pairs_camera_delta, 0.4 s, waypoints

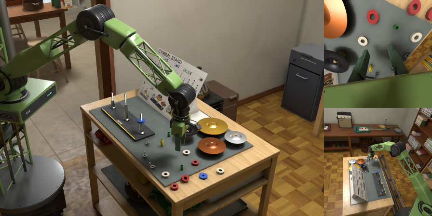R 78 165 1638, -1 86 50, -37 47 -81, 48. Base. Camera 1805, 0 -87 -50

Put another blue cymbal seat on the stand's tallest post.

position x=+98 y=+100 z=-63 rotation rx=-0.1 ry=+12.0 rz=+6.7
